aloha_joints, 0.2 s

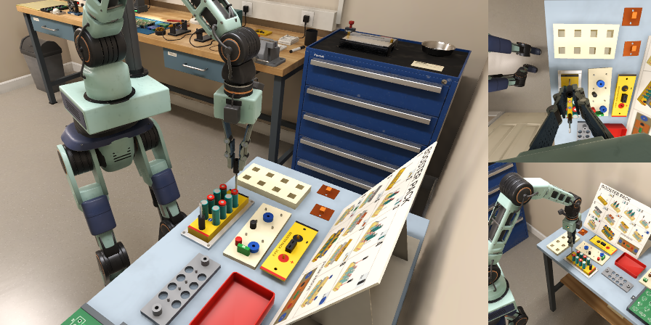R joints -7 29 9 103 -6 49 76, 500 117 989, -1 0 -100, 84 54 -1, 14. Torso joints 403. Base. Camera 1076 -355 1488, -63 54 -56, 64 77 3
[-0.125, 0.503, 0.153, 1.803, -0.101, 0.849, 1.331, 0.10, 0.403, 0.000, 0.000, 0.000]

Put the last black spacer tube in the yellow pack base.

[-0.126, 0.512, 0.151, 1.809, -0.103, 0.834, 1.332, 0.05, 0.403, 0.000, 0.000, 0.000]
